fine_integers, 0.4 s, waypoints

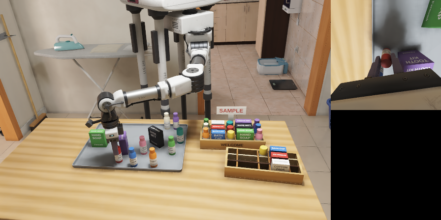R 439 -596 70, 1 0 -100, -93 36 -1, 29. Base. Camera 1364 -864 759, -76 43 -49, 53 85 -7
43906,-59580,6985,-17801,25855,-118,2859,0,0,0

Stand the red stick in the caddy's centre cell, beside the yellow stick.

44742,-58563,14655,-17865,25828,-146,1966,-12,-6,-2
